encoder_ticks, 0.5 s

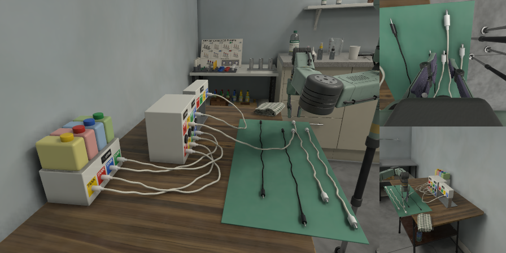R joints -27 89 77 141 -99 -92 -1, 437 -229 846, -4 -10 -99, -92 39 0, 27. Torso joints 610. Base. Camera 988 793 1229, -8 -92 -37, -99 10 -4
1742,3064,2927,3649,916,996,2034,27,610,0,0,2048

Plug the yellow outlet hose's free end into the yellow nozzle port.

1724,3048,2952,3662,943,1003,2050,26,610,0,0,2048
